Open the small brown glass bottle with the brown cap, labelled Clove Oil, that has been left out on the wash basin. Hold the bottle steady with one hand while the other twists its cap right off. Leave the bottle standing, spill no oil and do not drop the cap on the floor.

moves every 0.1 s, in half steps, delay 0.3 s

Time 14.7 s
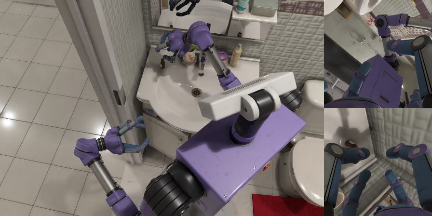C560 R494757488443575532478448583052t500464679i536500679m500536678r464500679 L472773375594509532467503594052t500536679i646500657m500464678r357500660

R496540516494492458500 L536546543494492493500
R499532513495494465500 L529536534496492494500
R501520507497496475500 L520524524
R500512504498496484500 L513516516498498499500
L505506509498498499500
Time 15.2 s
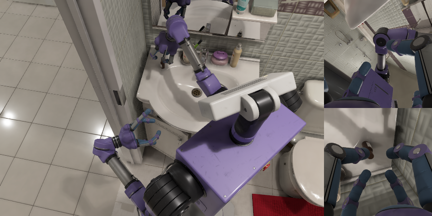C560 R491770491475595521452469582052t500464679i536500679m500536678r464500679 L483788390592500540460512591052t500536679i646500657m500464678r354500658

R502502501501500498500
hold
hold
R501510507t500505500i495500500m500496501r505500500
R503518512
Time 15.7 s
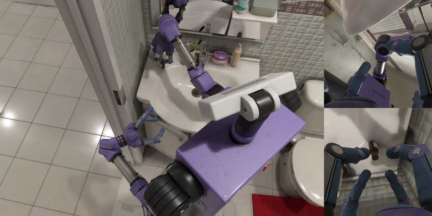C560 R491773492487597518446478581052t500464679i536500679m500536678r464500679 L486791394590498543458515590052t500536679i646500657m500464678r354500657

R505530515t500505500i494500500m500495500r506500500
R503536514i498500500r502500500
R501536509t500504498i494500497m500493497r506500497
R500530504t500503500i497500500m500497500r503500500
R502522501t500505498i492500497m500493497r508500497
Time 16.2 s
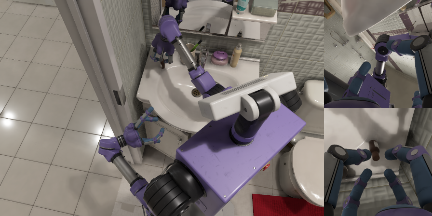C560 R492777494487597519446478581043t500469679i531500679m500532679r469500679 L486791394590498543458515590052t500536679i646500657m500464678r354500657

R500516500t500508496i487500494m500488494r513500494
R500508500t500499501i501500501m500501501r499500501
hold
R500500500m500507504
Rt500503501i498500502m500498502r502500502
